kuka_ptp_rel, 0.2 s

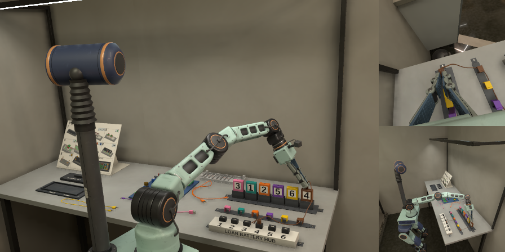R joints -11 75 -50 29 17 73 72, 766 -151 969, 13 -52 -84, -98 -22 -1, 5. Torso joints 359. Base. Camera -668 -750 1644, 74 63 -26, 64 -77 -6

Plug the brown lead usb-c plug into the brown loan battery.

PTP_REL {A1 -0.37, A2 -0.44, A3 -0.19, A4 0.59, A5 -0.22, A6 -0.15, A7 -0.03}
GRIP(0.0)
